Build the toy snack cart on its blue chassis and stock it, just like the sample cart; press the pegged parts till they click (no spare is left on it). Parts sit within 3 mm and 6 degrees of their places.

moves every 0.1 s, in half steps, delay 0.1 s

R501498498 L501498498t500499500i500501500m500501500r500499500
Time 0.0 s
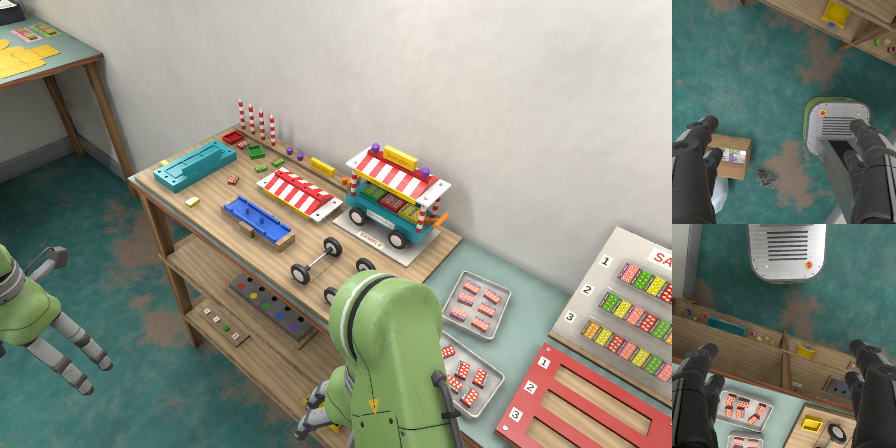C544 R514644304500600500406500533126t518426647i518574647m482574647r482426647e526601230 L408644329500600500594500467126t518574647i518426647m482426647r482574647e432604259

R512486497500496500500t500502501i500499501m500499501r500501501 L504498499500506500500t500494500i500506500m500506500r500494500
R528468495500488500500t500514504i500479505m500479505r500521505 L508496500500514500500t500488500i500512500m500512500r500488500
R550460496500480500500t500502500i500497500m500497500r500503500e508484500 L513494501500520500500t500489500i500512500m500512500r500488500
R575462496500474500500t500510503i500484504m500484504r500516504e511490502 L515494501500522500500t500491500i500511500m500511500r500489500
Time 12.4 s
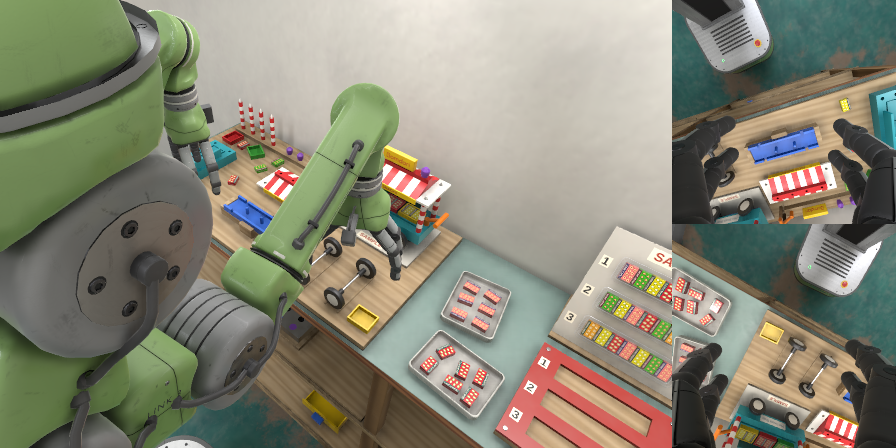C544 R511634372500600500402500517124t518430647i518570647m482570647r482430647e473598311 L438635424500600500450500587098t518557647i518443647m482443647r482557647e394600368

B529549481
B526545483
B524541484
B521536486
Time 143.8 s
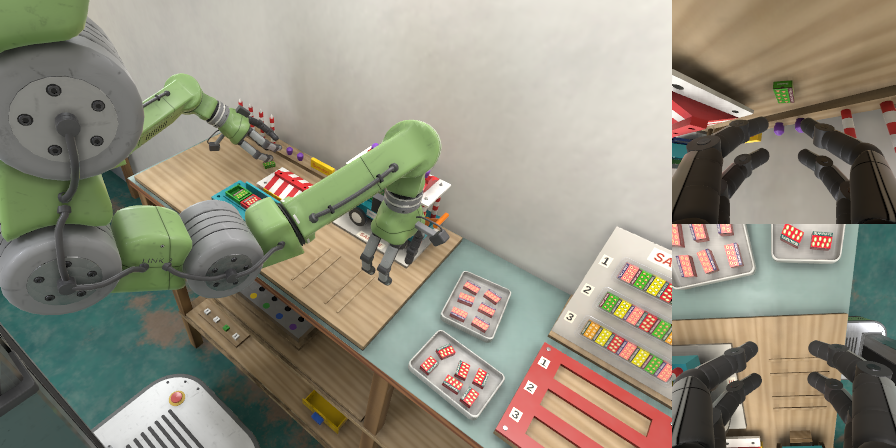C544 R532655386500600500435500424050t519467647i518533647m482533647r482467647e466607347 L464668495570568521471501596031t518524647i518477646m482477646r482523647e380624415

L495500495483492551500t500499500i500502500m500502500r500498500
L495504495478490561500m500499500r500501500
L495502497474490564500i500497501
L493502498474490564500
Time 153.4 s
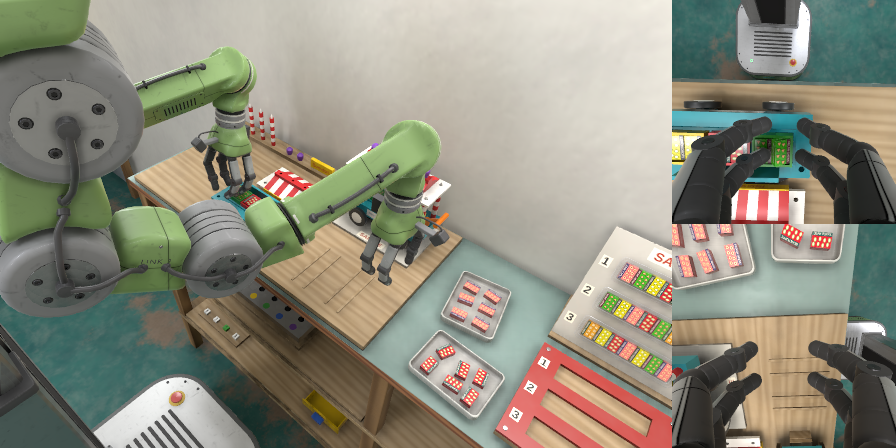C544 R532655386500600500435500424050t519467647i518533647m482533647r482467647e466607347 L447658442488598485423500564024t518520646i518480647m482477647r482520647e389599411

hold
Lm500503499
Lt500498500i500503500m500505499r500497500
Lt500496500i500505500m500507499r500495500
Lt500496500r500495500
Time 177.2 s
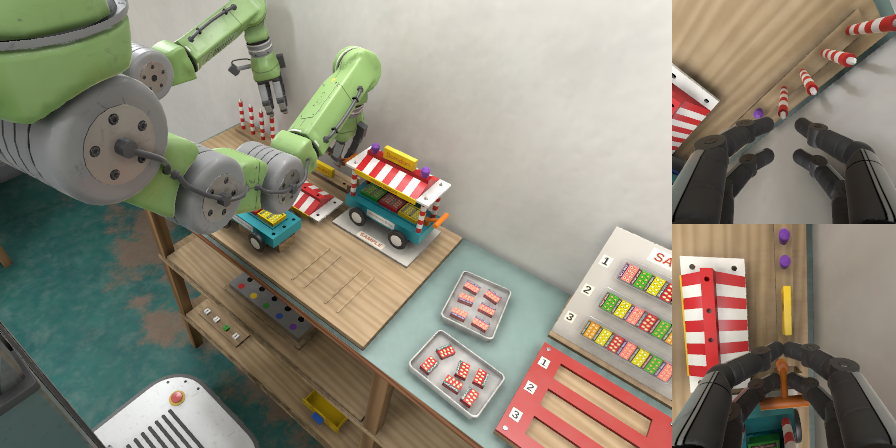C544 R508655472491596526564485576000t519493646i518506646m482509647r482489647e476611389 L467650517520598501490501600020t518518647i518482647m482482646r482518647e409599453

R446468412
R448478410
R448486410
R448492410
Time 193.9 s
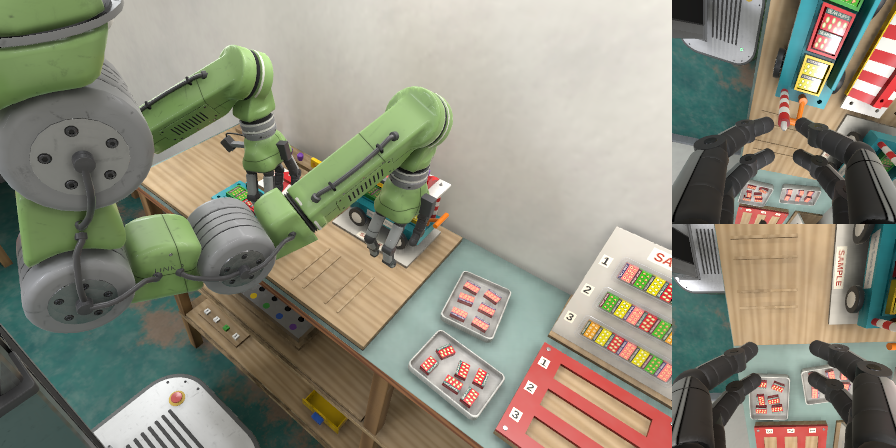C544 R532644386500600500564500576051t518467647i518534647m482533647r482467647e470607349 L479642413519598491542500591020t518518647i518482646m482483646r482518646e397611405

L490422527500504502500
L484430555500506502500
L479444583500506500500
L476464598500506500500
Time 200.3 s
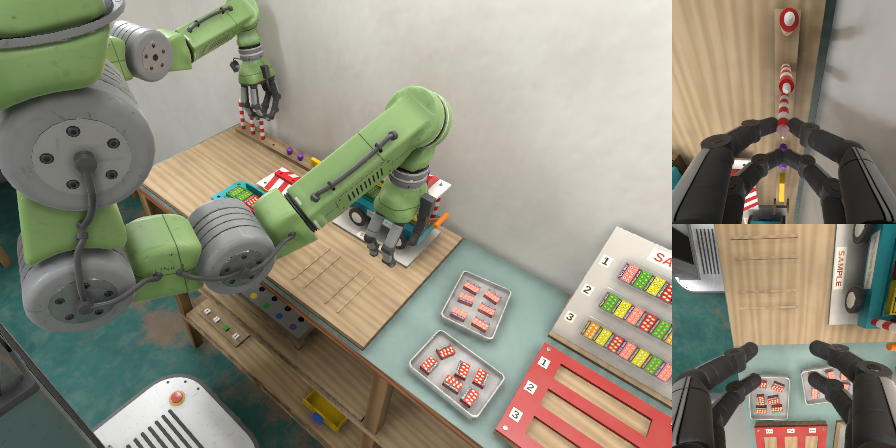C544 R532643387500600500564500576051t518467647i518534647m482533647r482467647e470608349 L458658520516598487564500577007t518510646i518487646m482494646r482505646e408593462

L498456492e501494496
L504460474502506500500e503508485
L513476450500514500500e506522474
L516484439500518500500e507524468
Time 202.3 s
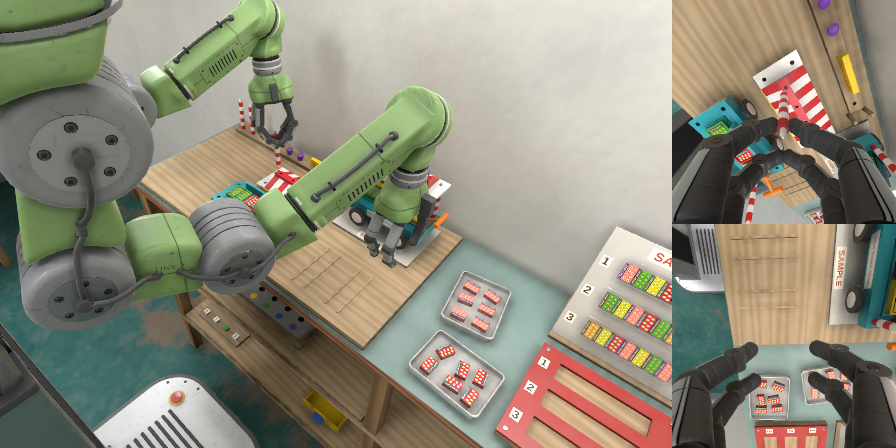C544 R532644386500600500564500576051t518467647i518534647m482533647r482467647e470608349 L473642464509599486595495530007t518510646i518487646m482494646r482505646e409603429

L514494447500522500500
L514492447500522500500
L514492447500522500500
L516492447500522500500
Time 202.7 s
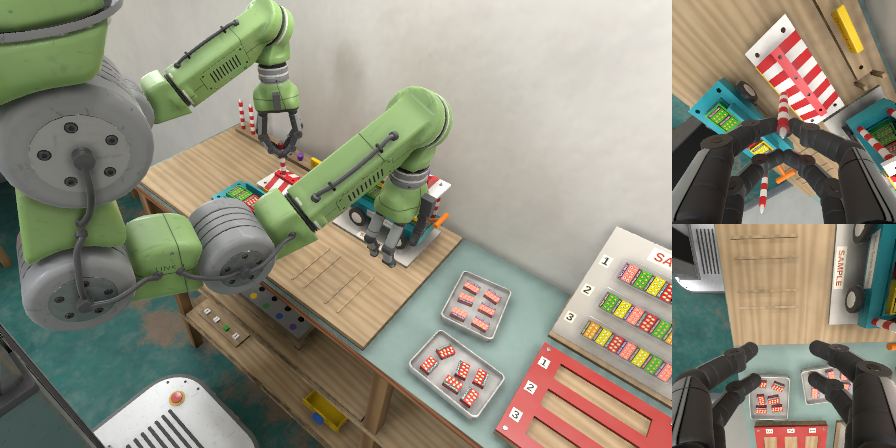C544 R532644386500600500564500576051t518467647i518534647m482533647r482467647e470608349 L477640453507599485599495514007t518510646i518487646m482494646r482505646e410602424

L515494449500520500500
L515494449500520498500
L516492447500522498500
L514492447500522500500
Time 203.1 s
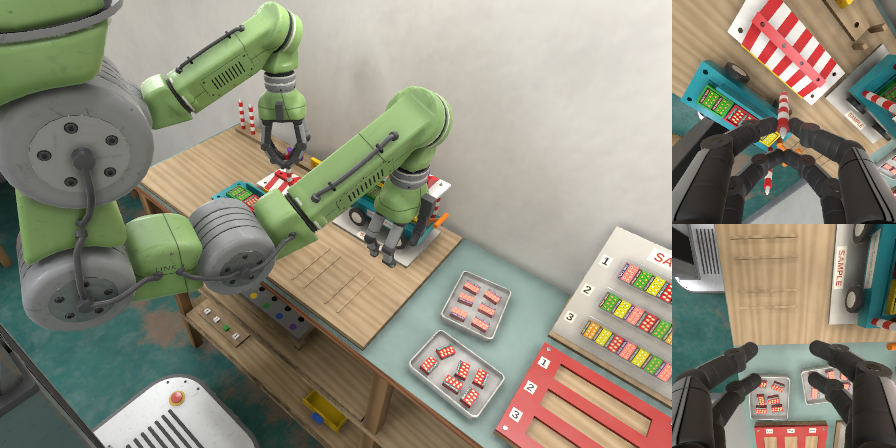C544 R532644386500600500564500576051t518467647i518534647m482533647r482467647e470608349 L480639443505599484600495500007t518510646i518487646m482494646r482505646e411602419

L514492447498522500500
L515492449498522500500
L514494454500522500500
L506500464499520502500
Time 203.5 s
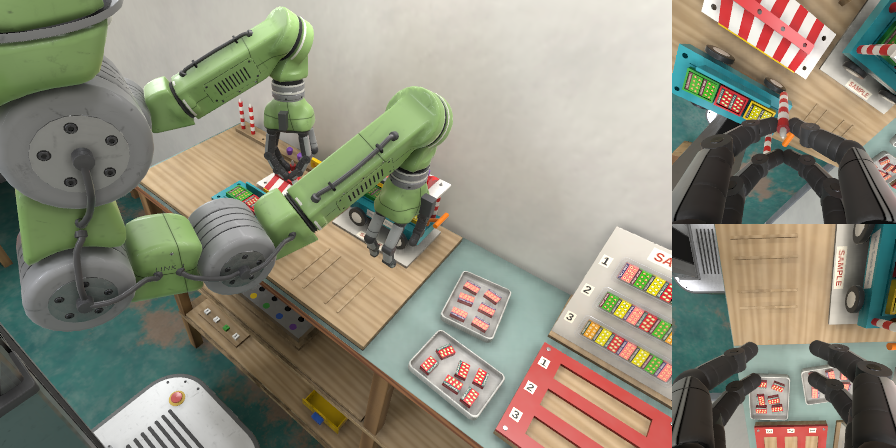C544 R532644386500600500564500576051t518467647i518534647m482533647r482467647e470608349 L484638430501599483598495481007t518510646i518487646m482494646r482505646e413600415

L496506474497520505500
L493508481495520505500
L492508485495520505500
L493512487497518505500
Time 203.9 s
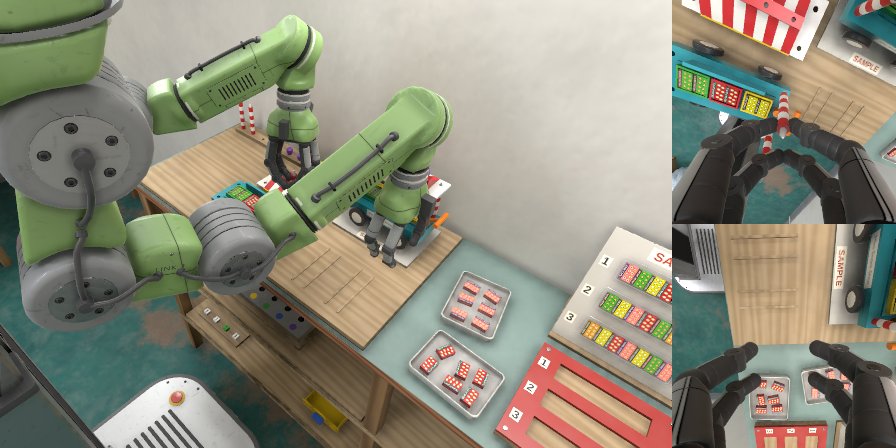C544 R532644386500600500564500576051t518467647i518534647m482533647r482467647e470608349 L484639424495598481594498466006t518510646i518487646m482494646r482505646e415598413

L495514487497514503500
L494510493499508502500
L495502497
hold
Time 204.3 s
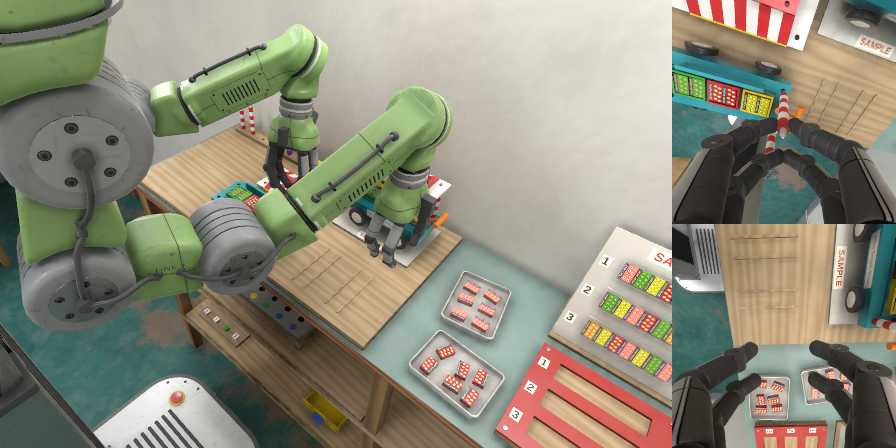C544 R532644386500600500564500577051t518467647i518534647m482533647r482467647e470608349 L483642422491598481591500458006t518510646i518487646m482494646r482505646e416598413

hold
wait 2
L497500503
hold
hold
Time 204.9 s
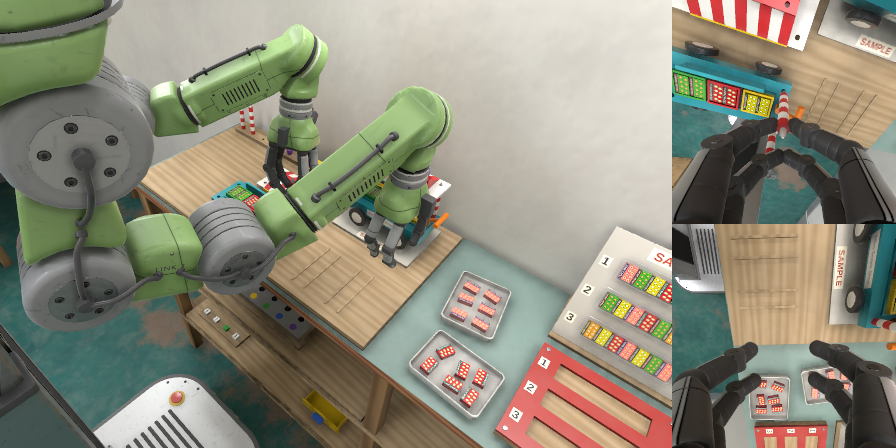C544 R532644386500600500564500577051t518467647i518534647m482533647r482467647e470608349 L483642423491598481591500458006t518510646i518487646m482494646r482505646e416598413

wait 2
L496502501
L496504501e496502499
L496506499e496500499
L496508499e498502499
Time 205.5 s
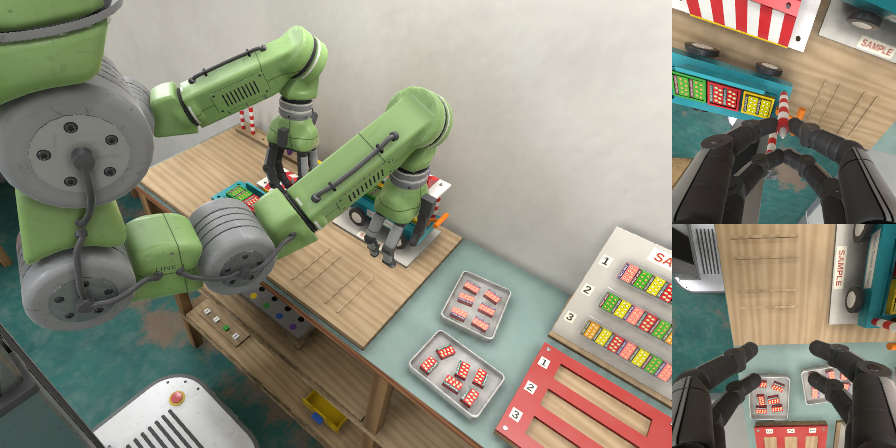C544 R532643386500600500564500576051t518467647i518534647m482533647r482467647e470607349 L483642423491598481591500458006t518510646i518487646m482494646r482505646e416598413

L496510499e498504499
L498508500501500498500e498504500
L498506500e498502500
L498504499
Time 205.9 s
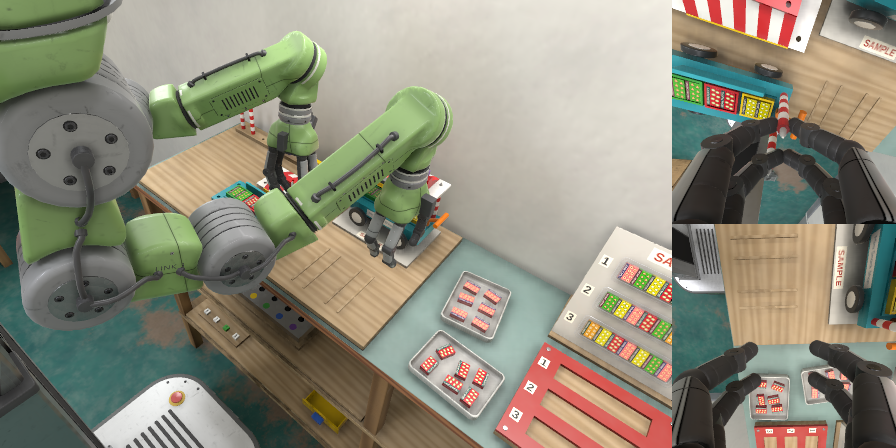C544 R532644386500600500564500576051t518467647i518534647m482533647r482467647e470607349 L483645423492598481591500458006t518510646i518487646m482494646r482505646e415599413

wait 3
Lt500495498i500509497m500508497r500492497
Lt500499500i500501500m500501500r500499500
Lt500501500i500499500m500499500r500501500
Lt500501500i500498500m500498500r500502500
Lt500502499i500498499m500498499r500502499
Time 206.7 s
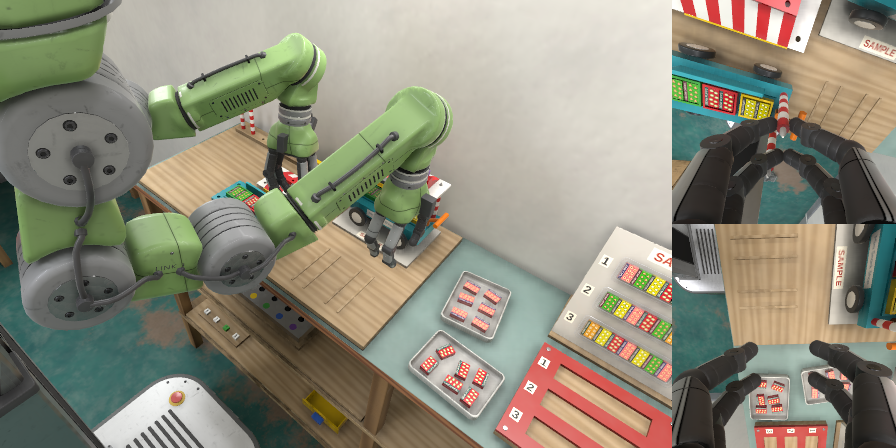C544 R532644386500600500564500577051t518467647i518534647m482533647r482467647e470607349 L483645423492598481591500458010t518512647i518486647m482493646r482507646e415599413

Lt500503499i500498499m500498499r500502499
Lt500506500i500494500m500491500r500509500
Li500495501m500491501r500509501
Li500498501r500508501
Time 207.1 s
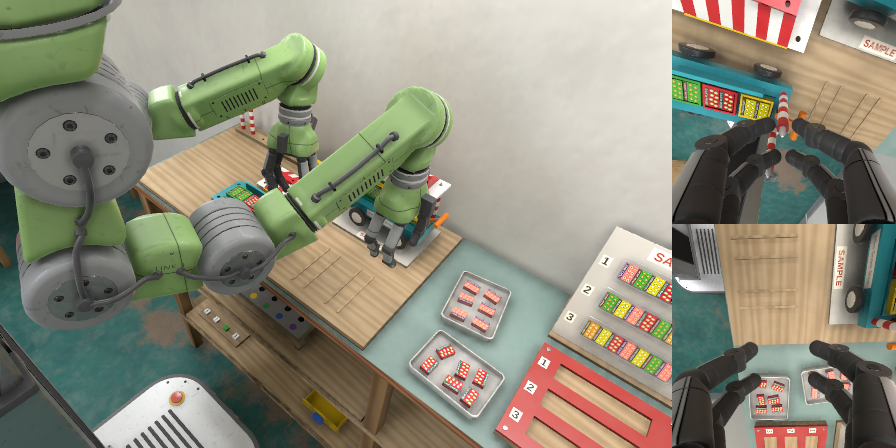C544 R532644386500600500564500576051t518467647i518534647m482533647r482467647e470607349 L483645423492598481591500458018t518516646i518482646m482488646r482512646e415599413

Lt500501500i500501500
Lm500498500
Lr500501500
Lm500499500
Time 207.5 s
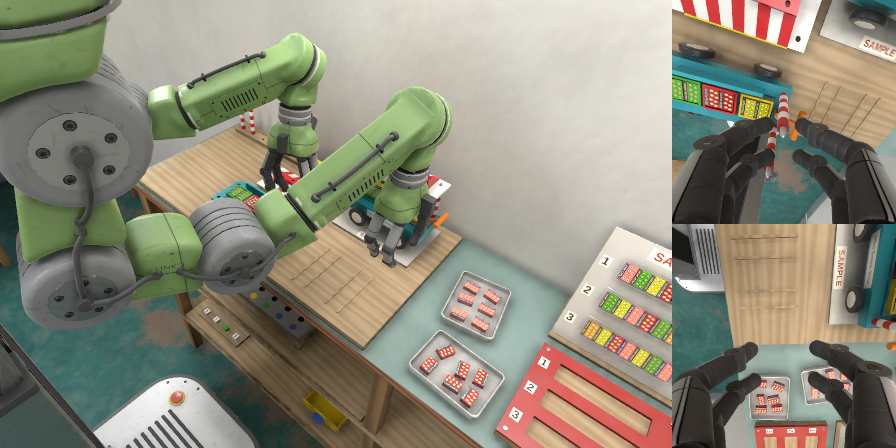C544 R532644386500600500564500577051t518467647i518534647m482533647r482467647e470607349 L483645423492598481591500458021t518518646i518481647m482483646r482517647e415599413

hold
hold
L496476501
L497452503500496500500
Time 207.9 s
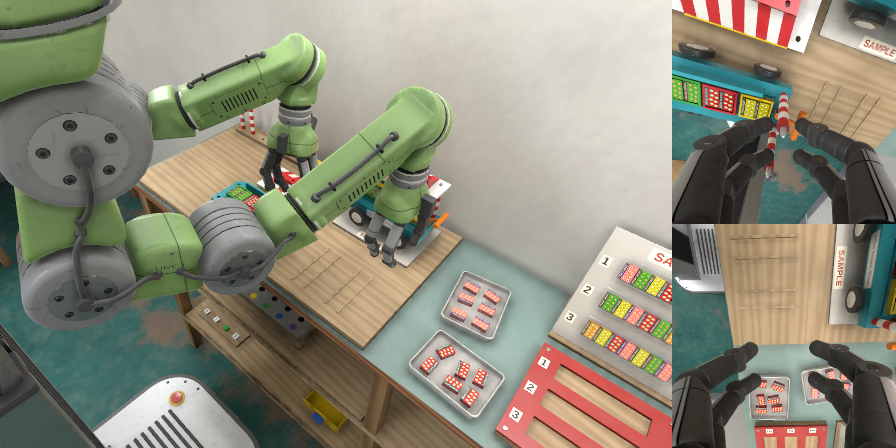C544 R532644386500600500564500576051t518467647i518534647m482533647r482467647e470607349 L482645423492598481591500458020t518518646i518482646m482482646r482518647e415599413

L493432512500480500500
L486422526500460500500
L476432555500446500500
L468450580498438500500
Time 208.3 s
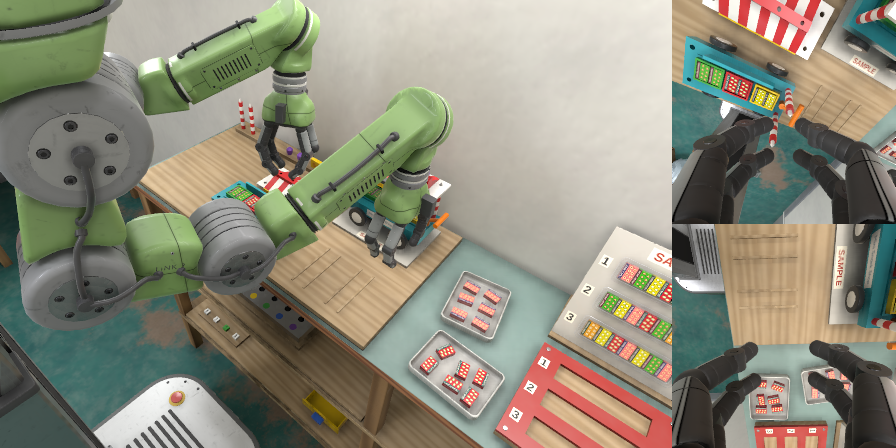C544 R532644386500600500564500576051t518467647i518534647m482533647r482467647e470607349 L481630427496598480598499478020t518518646i518482646m482482646r482518647e414589414

L463468595498436500500
L463484601500436500500
L463496603500436502500
L463504601500436502500
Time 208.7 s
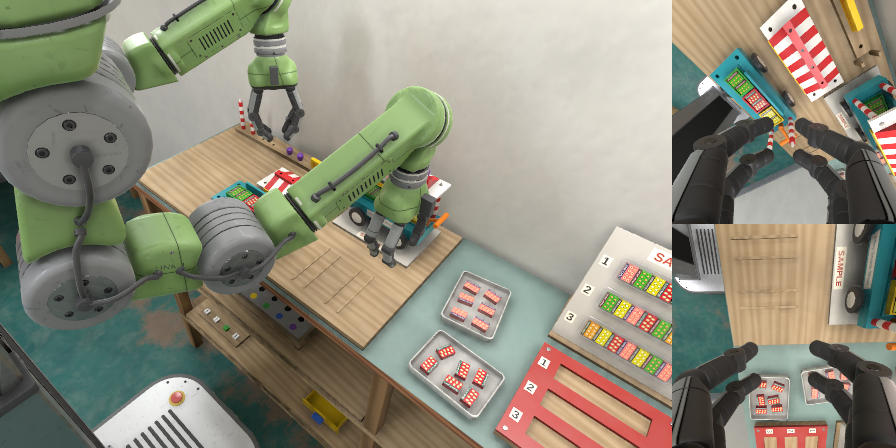C544 R532644387500600500564500577051t518467647i518534647m482533647r482467647e470607349 L475624448506598480596500526020t518518646i518482646m482482646r482518647e408584421

L462508600502434500500
L462512600502434500500
L462516600502436500500
L464520599502438500500
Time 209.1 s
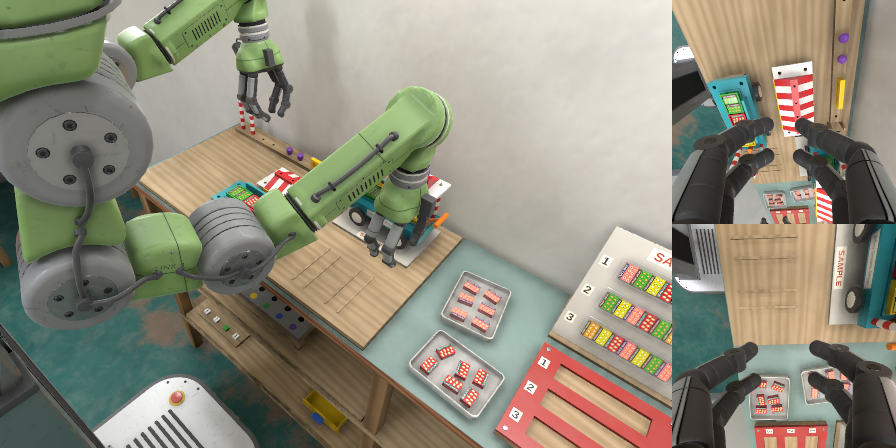C544 R532643386500600500564500576051t518467647i518534647m482533647r482467647e470607349 L468627471515598484572500569020t518518646i518482646m482482646r482518647e404585429

L466524599502446500500
L466526599502460500500
L466528599502478500500
L465530597
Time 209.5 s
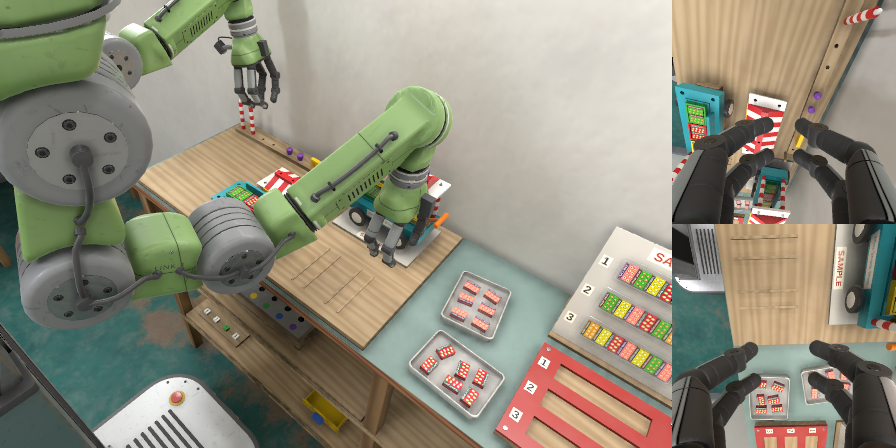C544 R532643386500600500564500576051t518467647i518534647m482533647r482467647e470607349 L462631491519598490545500589020t518518646i518482646m482482646r482518647e402587438

L467534596
L467536594
L468540590
L472542583
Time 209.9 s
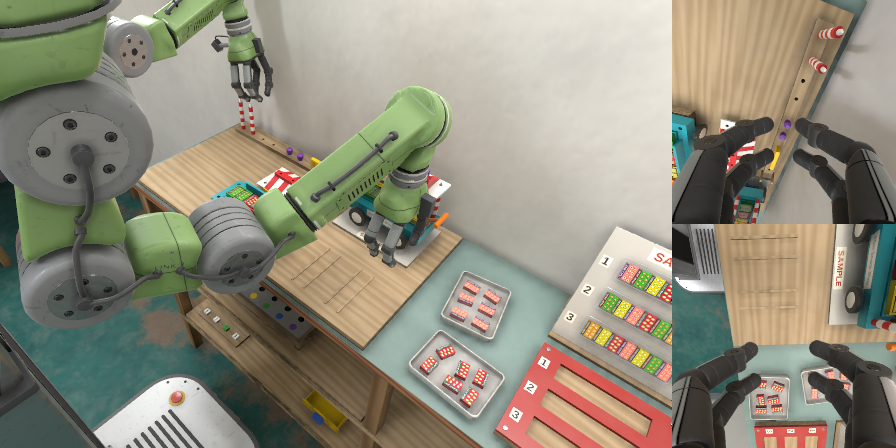C544 R532643387500600500564500577051t518467647i518534647m482533647r482467647e470607349 L454640515519598490542501591020t518518646i518482646m482482646r482518647e403587453

L480542562
L485536541
L492522518
hold
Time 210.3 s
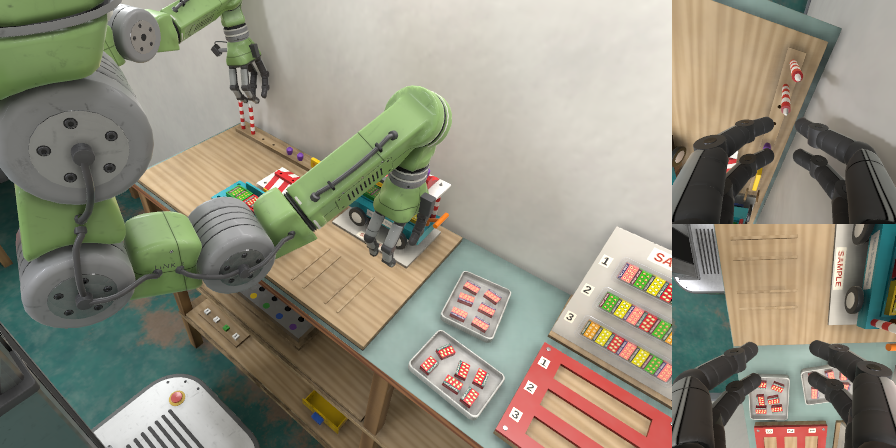C544 R532643387500600500564500577051t518467647i518534647m482533647r482467647e470607349 L450649528519598490542501591020t518518646i518482646m482482646r482518647e403585464

L501498496
hold
L501502496e505512503
L501518496500500502500e505518503
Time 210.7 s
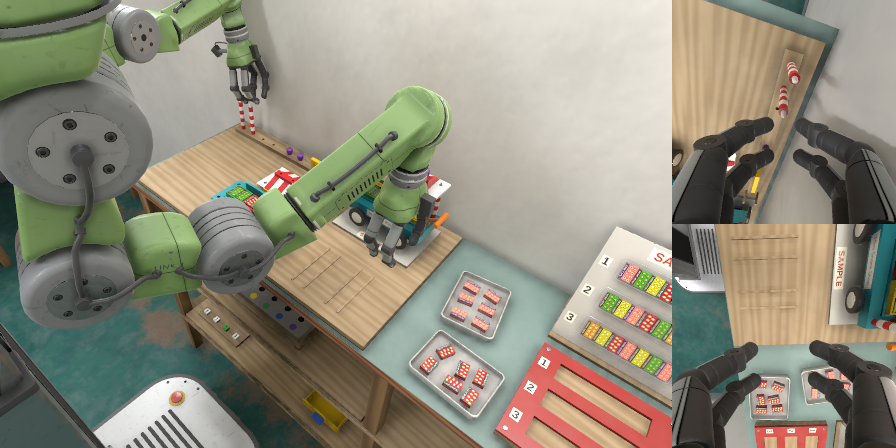C544 R532643386500600500564500576051t518467647i518534647m482533647r482467647e470607349 L451649528519598491542500591020t518518646i518482646m482482646r482518647e403585464

L501532494500498502500e504516501
L501536496
L499534496
L499518496
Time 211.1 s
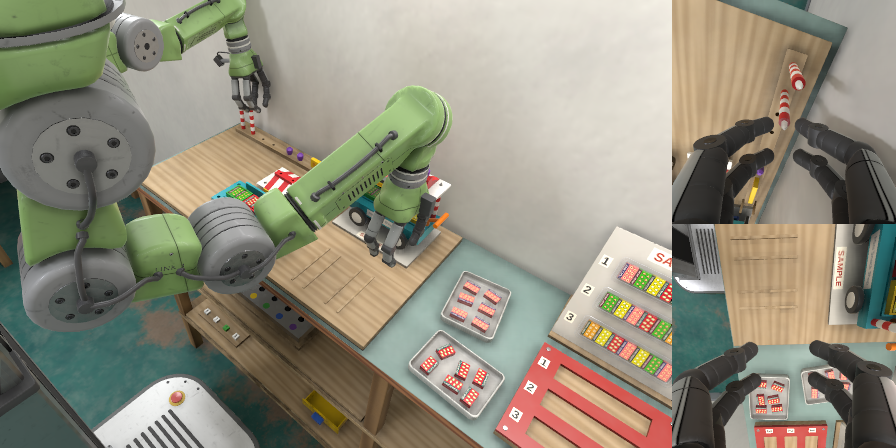C544 R532643387500600500564500577051t518467647i518534647m482533647r482467647e470608349 L451656527518598491542500591020t518518646i518482646m482482646r482518647e404589464

hold
L497500497
Lt500498500i500502500m500502500r500497500
Lt500495500i500504500m500504500r500495500
Li500504500
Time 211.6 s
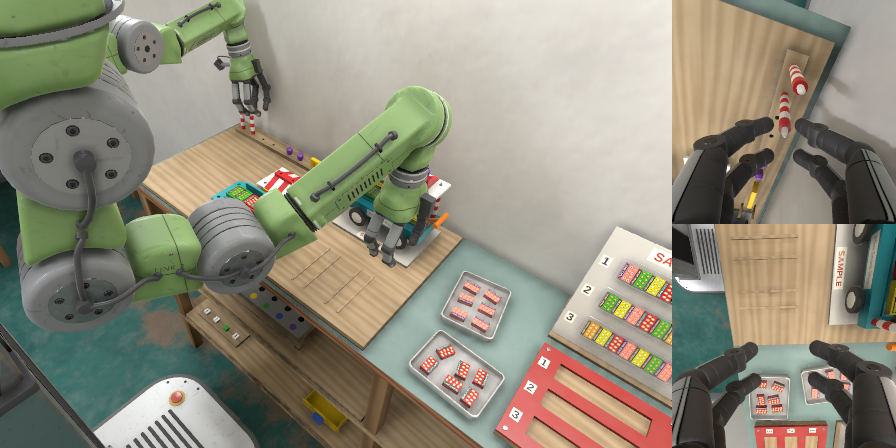C544 R532643387500600500564500576051t518467647i518534647m482533647r482467647e470608349 L451658527519598492542500591020t518518646i518482646m482482646r482517647e404590464

Lt500496500i500504500m500505500r500495500
Lt500496500i500505500m500505500r500495500
Lt500496500r500495500
Lt500501500i500499500m500505500r500495500
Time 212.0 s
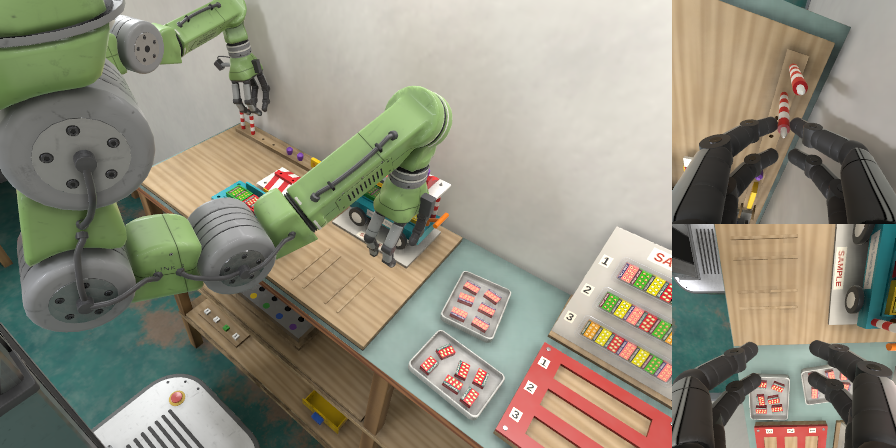C544 R532643387500600500564500577051t518467647i518534647m482533647r482467647e470608349 L451658527519598492542500591011t518513646i518486646m482487646r482512647e404590464

Lt500501500i500499500m500505500r500495500
Lm500505500r500495500
Lt500499500i500501500m500502500r500499500
Lt500494498i500508497m500506497r500493497
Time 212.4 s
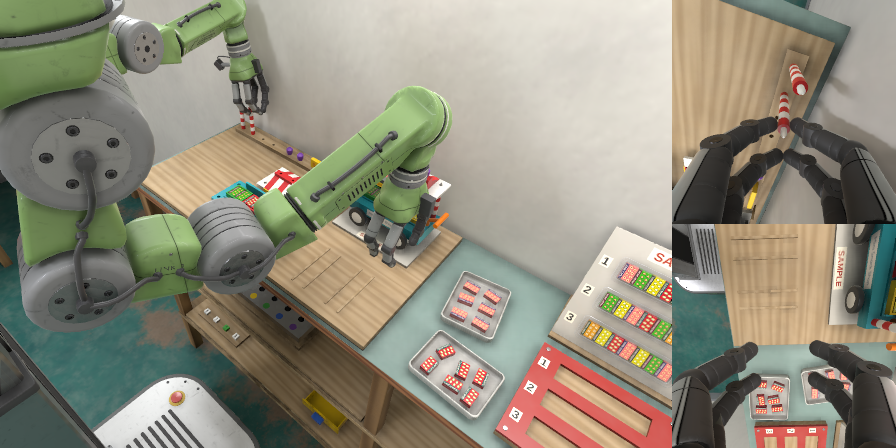C544 R532643387500600500564500576051t518467647i518534647m482533647r482467647e470608349 L451658527519598492542500591011t518513647i518486647m482492647r482506647e404590464

Lt500497500i500503500m500503500r500497500
Lt500498499i500503499m500503499r500496499
Lt500494498i500509497m500509496r500490496
Lt500490495i500515493m500516492r500484491
Lt500489495i500517492m500517491r500483490
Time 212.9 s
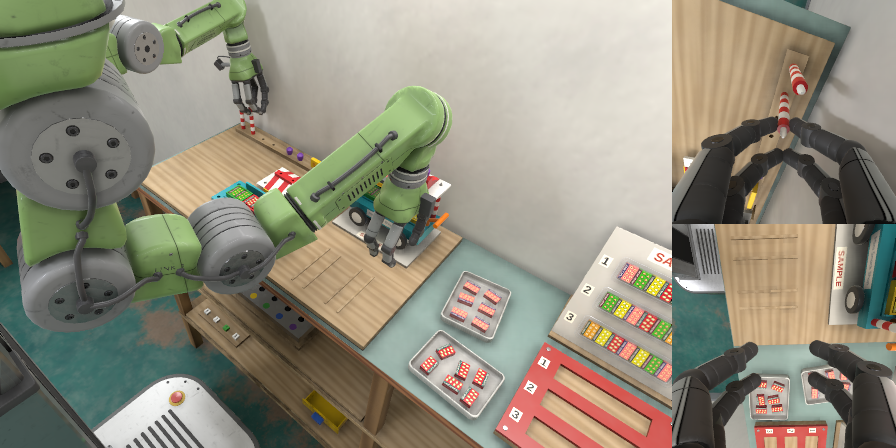C544 R532643387500600500564500576051t518467647i518534647m482533647r482467647e470608349 L451658527519598492542500591008t518511647i518487647m482493647r482506647e404590464

Lt500488495m500518492r500483491
Lt500489495i500517493
hold
Lm500517491
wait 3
L499498496
L501496496
hold
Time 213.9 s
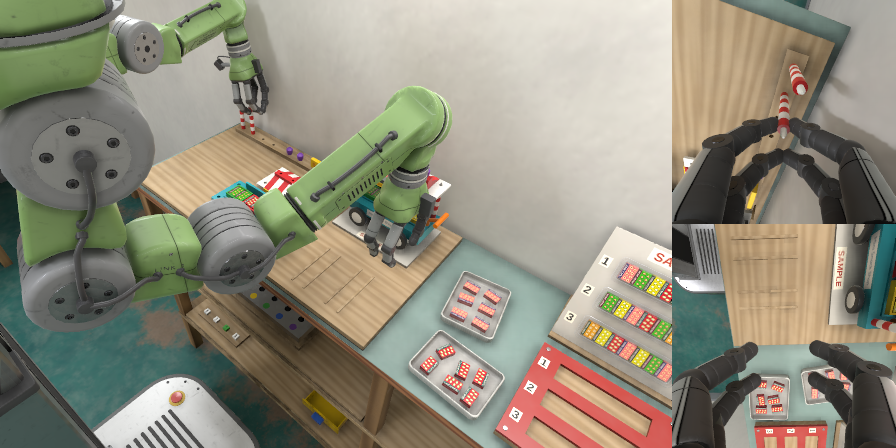C544 R532643387500600500564500577051t518467647i518534647m482533647r482467647e470608349 L451658527519598492542500591006t518510646i518488646m482494646r482505647e404590464

L499498496
hold
hold
L497478497
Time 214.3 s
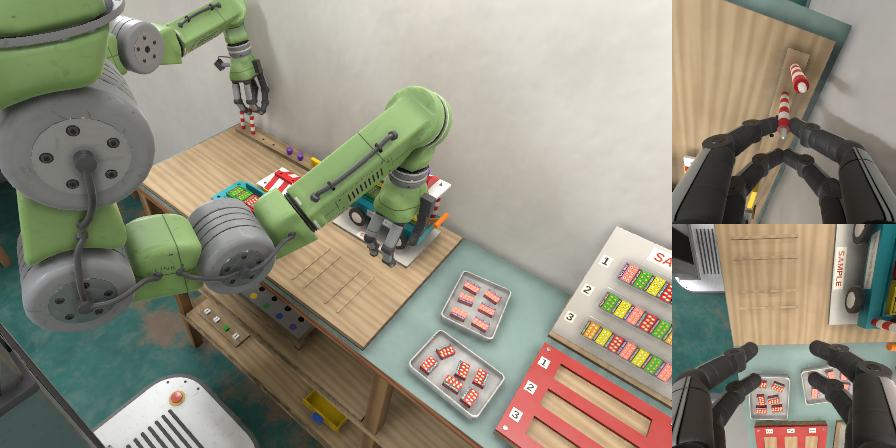C544 R532643387500600500564500576051t518467647i518534647m482533647r482467647e470608349 L451658527519598492542500591006t518510646i518488646m482494646r482505647e404590463

L499458494
L499450478500502500500
L497452453500506500500
L495456427500508500500
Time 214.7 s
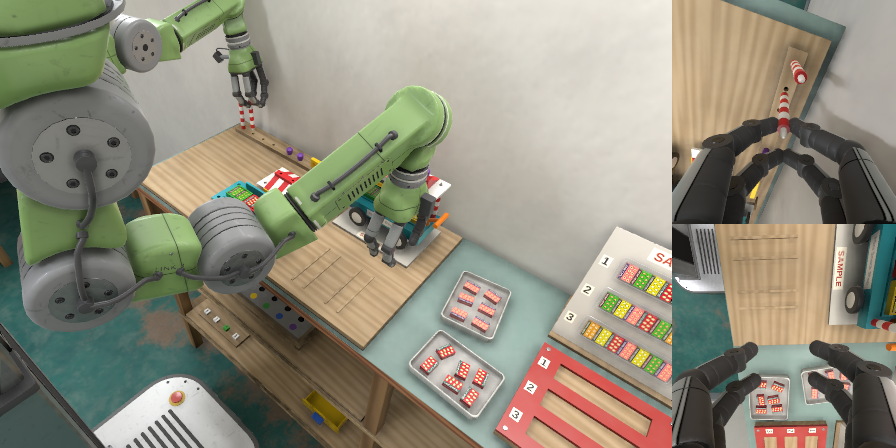C544 R532643387500600500564500576051t518467647i518534647m482533647r482467647e470608349 L451651525519598492542500591006t518510646i518488646m482494646r482505647e403589462

L494462407498508500500
L494470397498508500500
L493474395498510500500
L495480394498510500500
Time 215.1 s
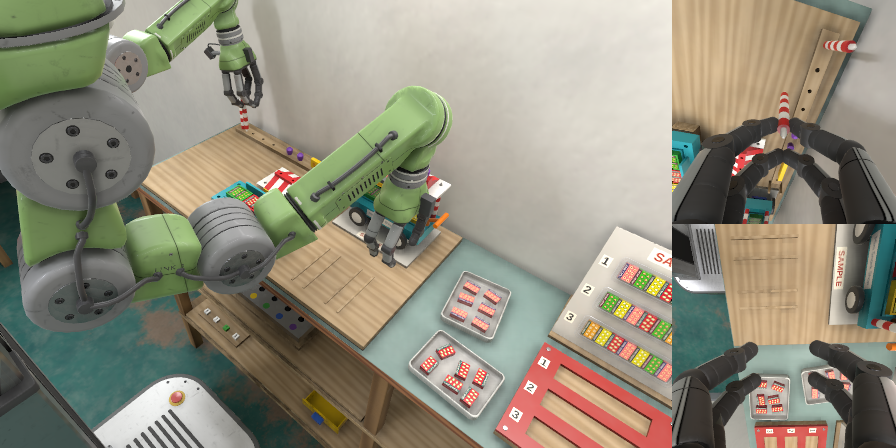C544 R532643386500600500564500576051t518467647i518534647m482533647r482467647e470608349 L450643508519598492547498588006t518510646i518488646m482494646r482505647e399594447

L495484394498510500500
L493486393496508501500
L493486393496508501500e476514436
Re502500501 L495488392496510501500e477528440
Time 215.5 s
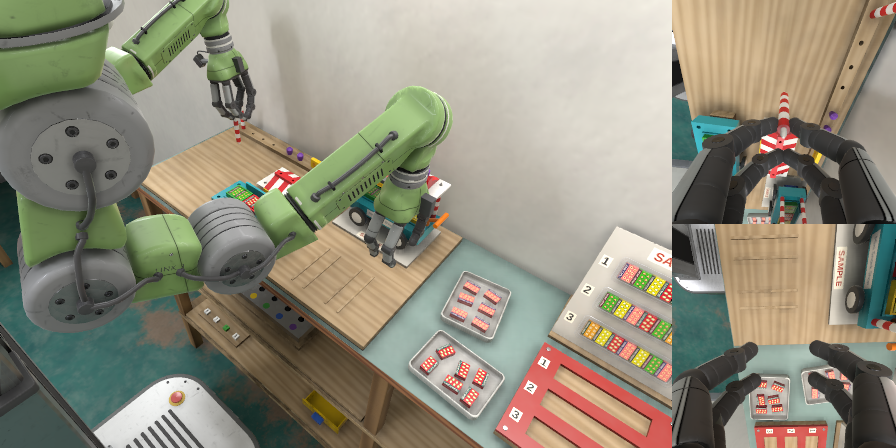C544 R532643387500600500564500577051t518467647i518534647m482533647r482467647e470608349 L448639485518598491552498585006t518510646i518488646m482494646r482505647e393597430

L495492392496510501500
L495496394498510500500
L493498393498510500500
L493504395499508502500
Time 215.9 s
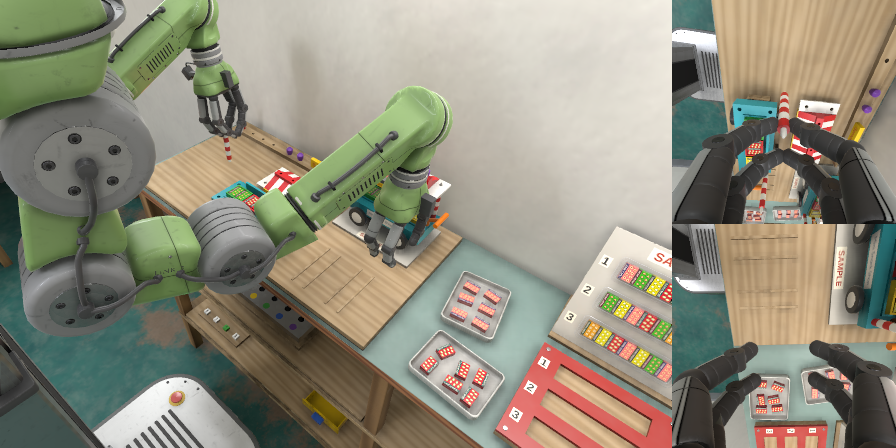C544 R532643386500600500564500577051t518467647i518534647m482533647r482467647e470608349 L446637462517598490558498582006t518510646i518488646m482494646r482505647e386602415

L494512405496508501500
L495524429496506501500
L496530456498504500500
L497522478
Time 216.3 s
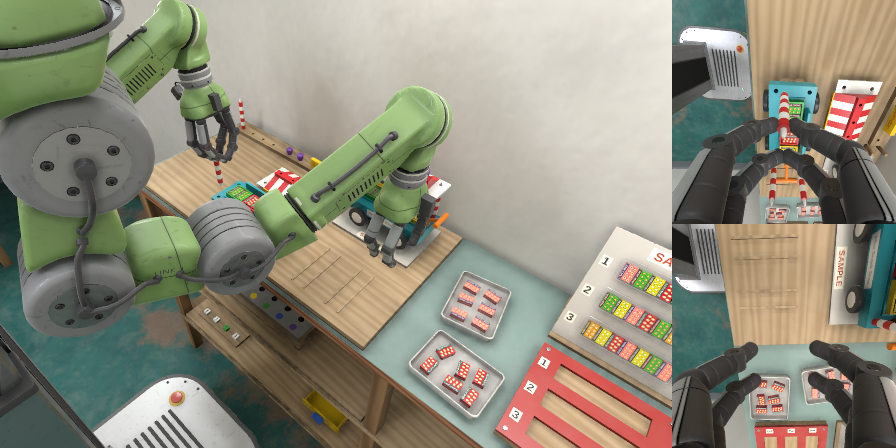C544 R532643386500600500564500577051t518467647i518534647m482533647r482467647e470608349 L445639443516598489562499578006t518510646i518488646m482494646r482505647e379607406

L498508492498502500500
hold
hold
hold
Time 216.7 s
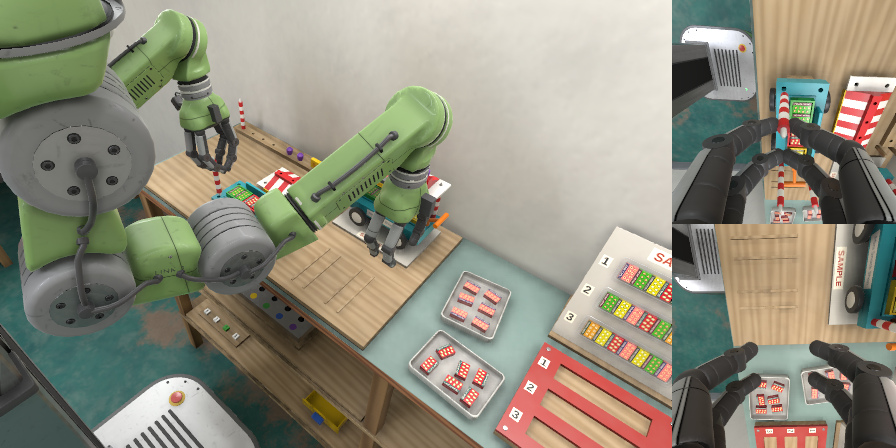C544 R532644387500600500564500577051t518467647i518534647m482533647r482467647e470608349 L445642440516598488563500578006t518510646i518488646m482494646r482505647e378608404

hold
L498500500
hold
L498500500
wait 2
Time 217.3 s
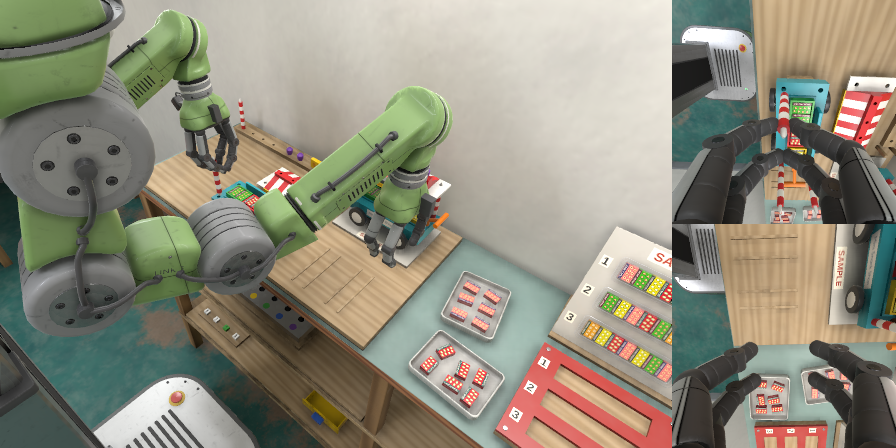C544 R532643386500600500564500577051t518467647i518534647m482533647r482467647e470608349 L445642440516598488563500578006t518510646i518488646m482494646r482505647e378608404

L492500502
L489502505498500500500
L492506502
L496508501
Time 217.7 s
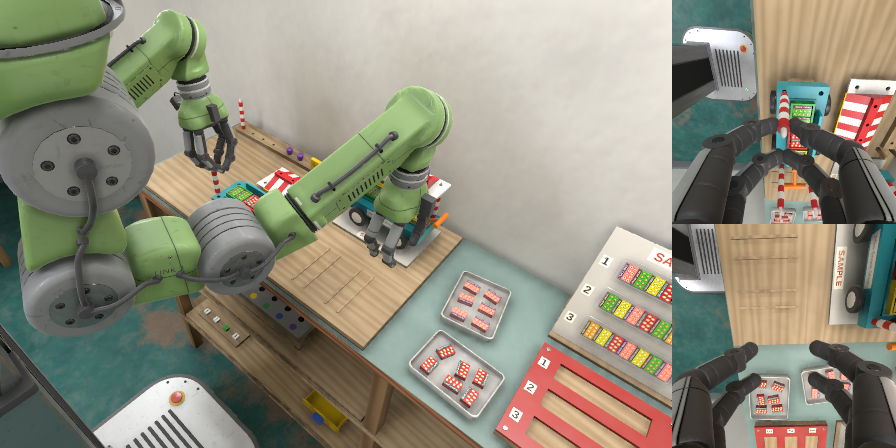C544 R532643386500600500564500576051t518467647i518534647m482533647r482467647e470608349 L444643441515598487563501578006t518510646i518488646m482494646r482505647e377608404

L498508499
L498508499
L498508499
L498506499
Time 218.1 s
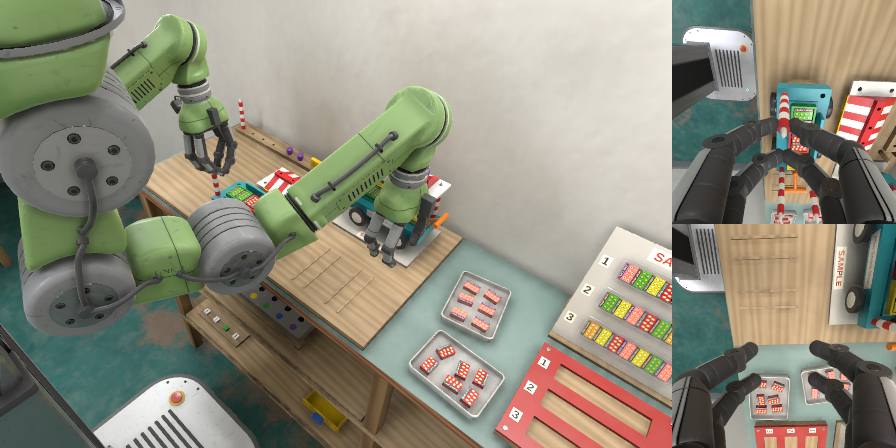C544 R532643386500600500564500577051t518467647i518534647m482533647r482467647e470608349 L443645441515598487563501578006t518510646i518488646m482494646r482505647e377610404

L498504499
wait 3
Lt500494498i500509497m500509496r500491496
Lt500499500i500501500m500501500r500499500
Lt500501500i500499500m500499500r500501500
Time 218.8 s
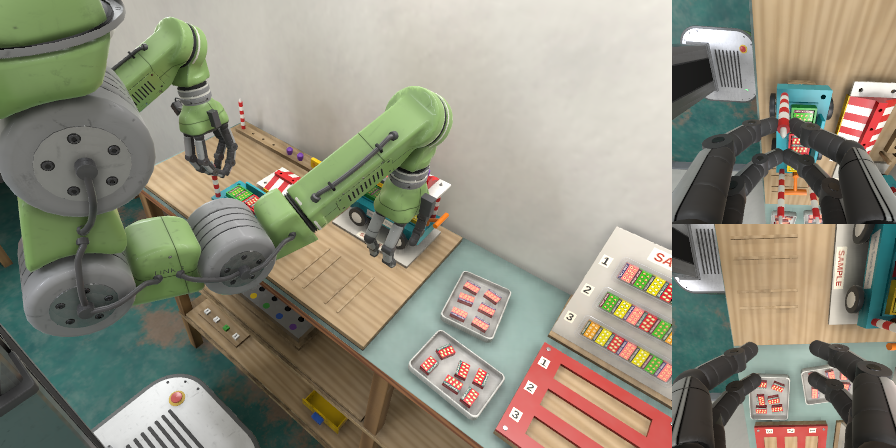C544 R532643386500600500564500577051t518467647i518534647m482533647r482467647e470608349 L443645441515598487563501578006t518510646i518488647m482494647r482505647e377610404

Lt500502500i500499500m500499500r500501500
Lt500502499i500498499m500498499r500502499
Lt500503499i500498499m500498499r500502499
Lt500506500i500493500m500490500r500511500
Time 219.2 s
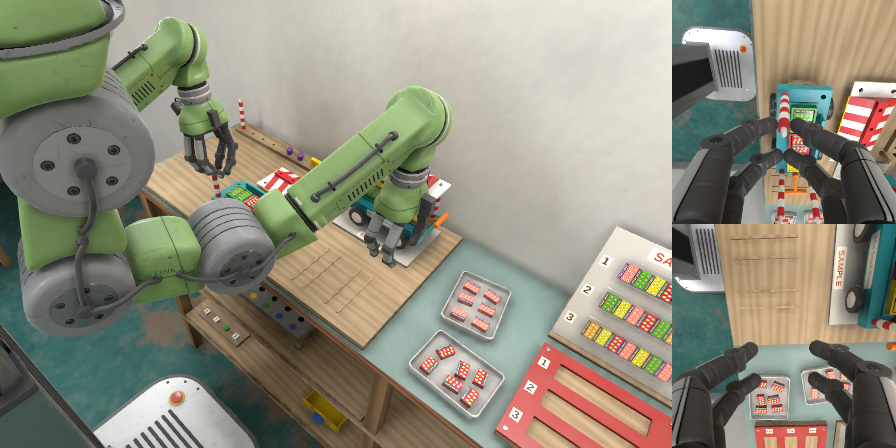C544 R532643386500600500564500577051t518467647i518534647m482533647r482467647e470608349 L443645441515598487563501578011t518513646i518486647m482492647r482507647e377610404

Li500495500r500510500
Lt500502500i500498500
Lr500504500
Li500501500
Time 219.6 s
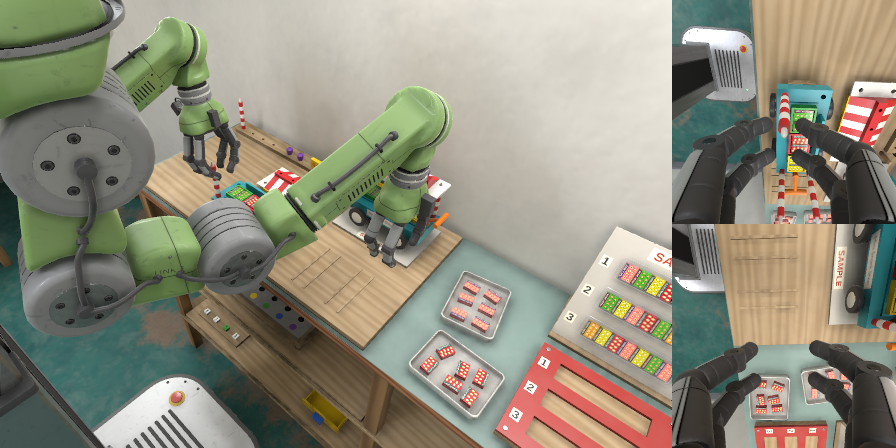C544 R532643386500600500564500577051t518467647i518534647m482533647r482467647e470608349 L443645441515598487563501578021t518518646i518481646m482483647r482517647e377610404

hold
hold
Re500498500 L500478498e508498506
L502456500500498498500
L517446502503494495500
